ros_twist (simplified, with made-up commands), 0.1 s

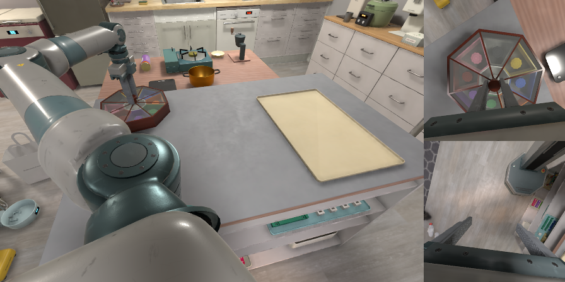R 437 -393 295, 0 0 -100, 0 100 0, 128. L 133 897 71, 0 0 -100, 58 82 0, 33. Base. Head 62 44. Camera 90 75 536, 34 63 -70, 88 -47 0

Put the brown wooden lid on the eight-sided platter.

right_twist: {linear: {x: 0.000, y: 0.000, z: 0.000}, angular: {x: 0.00, y: 0.00, z: 0.00}}
right_gripper: {position: 0.128}
left_twist: {linear: {x: 0.000, y: -0.005, z: -0.001}, angular: {x: 0.00, y: 0.00, z: 0.00}}
left_gripper: {position: 0.048}
cmd_vel: {linear: {x: 0.000, y: 0.000}, angular: {z: 0.00}}
head: {pan: 0.00, tilt: 0.00}
